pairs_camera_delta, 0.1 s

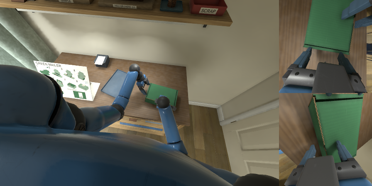R 168 73 839, 13 8 99, 28 -96 4, 71. L 59 -36 885, 42 57 71, -31 82 -47, 90. Base. Camera 834, 0 -50 -87

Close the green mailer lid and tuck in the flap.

R: position x=+0 y=+2 z=+7 rotation rx=-1.2 ry=-0.3 rz=+0.1 grip=-1 | L: position x=+0 y=+6 z=+10 rotation rx=+0.3 ry=-1.1 rz=+0.2 | base forward=+0 left=+0 turn_left=+0.0
